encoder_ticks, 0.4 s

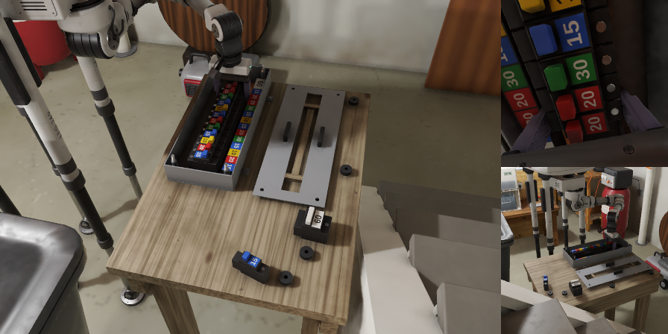R joints -82 87 93 137 94 90 45, 563 77 36, 0 -1 -100, -99 17 -1, 75. Torso joints 600. Base. Camera 711 -937 856, -7 67 -74, 100 7 -4
1113,3035,3103,3601,3120,3073,2565,75,600,0,0,2048

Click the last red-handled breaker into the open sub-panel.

1113,3032,3107,3600,3125,3071,2566,91,602,0,0,2048
